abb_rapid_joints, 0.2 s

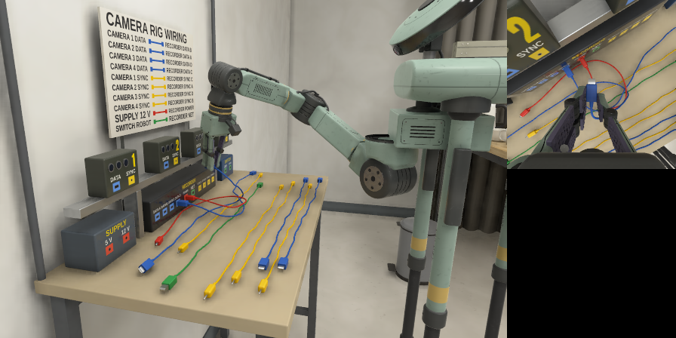R joints 46 116 -70 102 103 -104 91, 711 51 161, 23 -15 -96, -53 -85 1, 17. Torso joints 580. Base. Camera 336 999 381, 25 -94 -23, -97 -26 0
MoveAbsJ [46.4,115.6,-70.2,101.9,103.3,-103.6,91.3], vmax, fine, tool0;
g_MoveTo 17.0;
Set_torso [579.6];
Set_base [0.0,0.0,0.0];

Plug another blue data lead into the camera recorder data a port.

MoveAbsJ [40.0,115.5,-71.2,100.6,103.0,-102.1,88.4], vmax, fine, tool0;
g_MoveTo 0.3;
